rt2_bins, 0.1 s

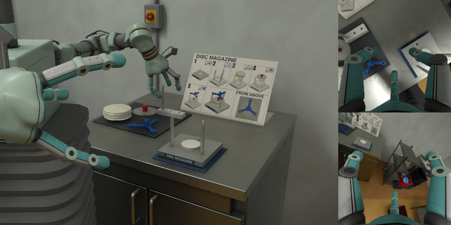R 316 -419 1331, 68 68 -25, 71 -71 1, 142, tips 0 -82 147, 71 41 147, -71 41 147. L 442 420 1113, 43 21 -88, 78 -57 25, 72, tips 0 44 147, 38 -22 147, -38 -22 146. Base. Camera 420 -897 1496, 2 94 -34, 100 -2 1

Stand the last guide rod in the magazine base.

0 128 128 128 128 128 128 0 128 128 128 128 128 128 128 128 128 126 147 128 133 129 129 126 128 128 128 128 128 128 128 128 128 128 128 128
